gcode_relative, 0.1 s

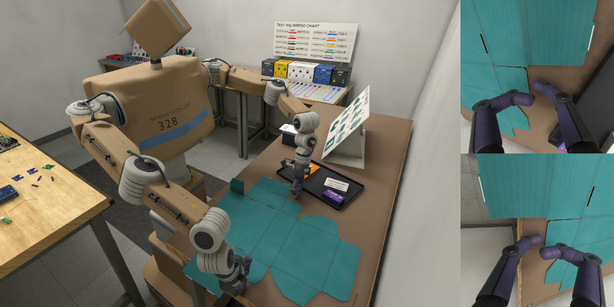R 529 -238 13, 5 34 -94, -7 94 34, 0, tips 0 1 145, 0 11 108. L 507 184 13, 9 -34 -94, -2 94 -34, 0, tips 0 -1 145, 0 -12 108. Base. Camera 751 -546 719, -52 66 -55, 80 59 -5

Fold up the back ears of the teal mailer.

T1 G91 G1 X0.3 Y3.9 Z0.0 A0.1 B-0.3 C0.0 S0.0
T1 M100 (thumb) 0.0 -1.0 1.1
T2 G91 G1 X1.0 Y-5.1 Z-0.1 A0.0 B-0.3 C0.0 S0.0
